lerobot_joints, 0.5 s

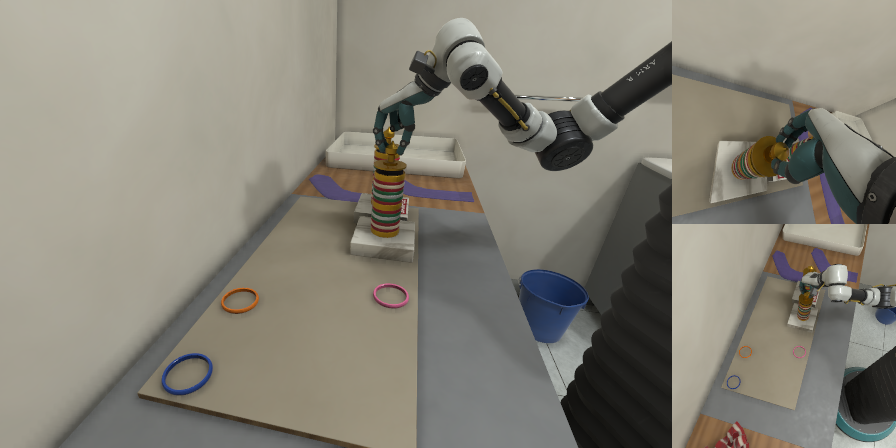R joints 16 32 109 3 -102 52, 453 -450 255, 1 0 -100, 59 -81 1, 24, tips 15 27 124, 24 65 125, 6 65 125, -10 42 57, -22 42 51. Torso joints 447. Base. Camera 733 240 438, -20 -87 -45, -98 21 2
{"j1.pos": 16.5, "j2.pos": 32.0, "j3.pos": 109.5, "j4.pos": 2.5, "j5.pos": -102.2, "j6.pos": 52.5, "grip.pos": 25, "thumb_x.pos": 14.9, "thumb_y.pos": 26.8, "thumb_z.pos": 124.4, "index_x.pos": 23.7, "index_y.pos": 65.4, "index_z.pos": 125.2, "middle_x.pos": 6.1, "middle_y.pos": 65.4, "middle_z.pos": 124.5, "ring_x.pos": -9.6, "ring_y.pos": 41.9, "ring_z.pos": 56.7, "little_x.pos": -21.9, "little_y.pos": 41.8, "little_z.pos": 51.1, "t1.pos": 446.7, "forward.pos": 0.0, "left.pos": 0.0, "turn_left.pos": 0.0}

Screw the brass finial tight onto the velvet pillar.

{"j1.pos": 14.4, "j2.pos": 35.6, "j3.pos": 111.3, "j4.pos": 9.1, "j5.pos": -99.3, "j6.pos": 48.8, "grip.pos": 38, "thumb_x.pos": 15.3, "thumb_y.pos": 20.5, "thumb_z.pos": 123.6, "index_x.pos": 23.7, "index_y.pos": 72.2, "index_z.pos": 125.2, "middle_x.pos": 5.9, "middle_y.pos": 72.7, "middle_z.pos": 124.6, "ring_x.pos": -9.5, "ring_y.pos": 39.8, "ring_z.pos": 60.9, "little_x.pos": -21.1, "little_y.pos": 39.0, "little_z.pos": 55.0, "t1.pos": 446.7, "forward.pos": 0.0, "left.pos": -0.1, "turn_left.pos": 0.0}
